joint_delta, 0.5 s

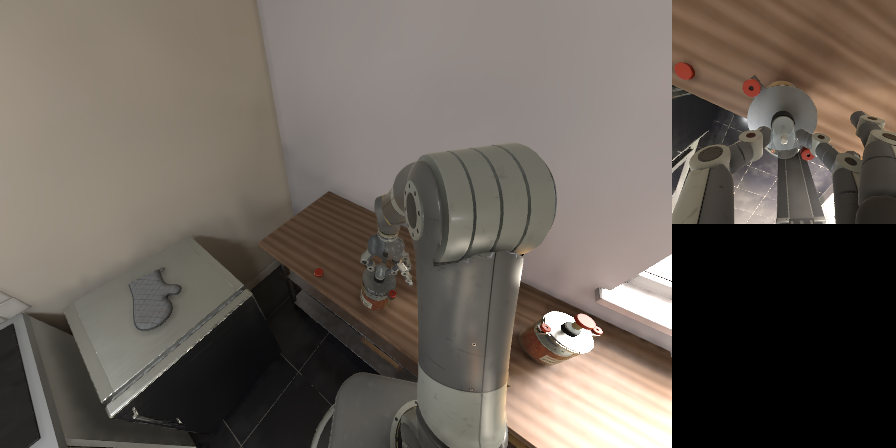R joints -33 20 -23 118 -6 52 84, 503 93 211, -1 -4 -100, -4 -100 4, 28, tips 0 -27 175, 30 95 176, 0 24 177, -30 99 175. Torso joints 899. Base. Camera 20 171 883, 71 13 -69, 18 -98 0

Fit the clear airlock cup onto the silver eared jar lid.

R506515504503514481498485t500528488i500500500m500458479r500500500 B500500500
